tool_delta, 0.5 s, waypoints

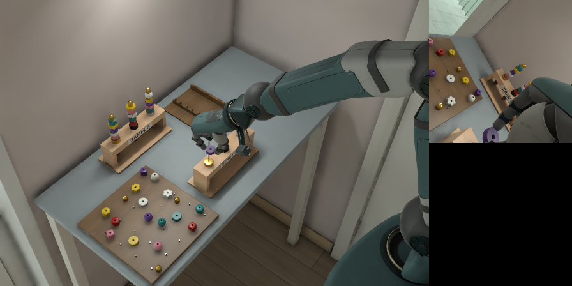R 3 916 814, 4 99 15, -93 -2 37, 10, tips 15 28 125, 15 63 126, 6 44 72. Base. Camera 1090, 1 74 67, 100 -2 0

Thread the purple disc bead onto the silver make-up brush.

R374485495505499526490t500503500i500497499m500500500 B500500500
